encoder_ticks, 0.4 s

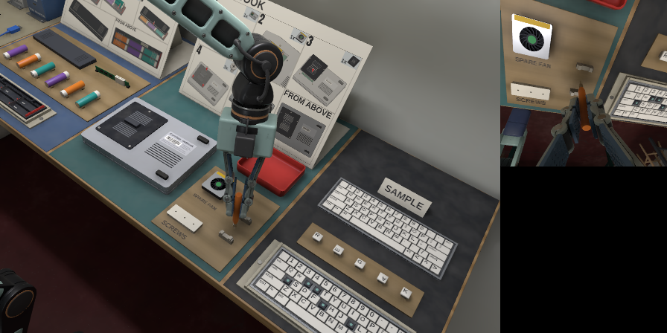R joints 10 51 -30 85 8 57 -66, 451 -323 87, -27 -16 -95, 50 -87 0, 12. Torso joints 371. Base. Camera 21 -596 739, 59 35 -73, 59 -80 9
2162,2633,1708,3013,2142,2700,1292,12,371,0,0,2048

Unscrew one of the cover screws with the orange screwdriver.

2278,2555,1795,3107,2235,2590,1160,9,371,0,0,2048
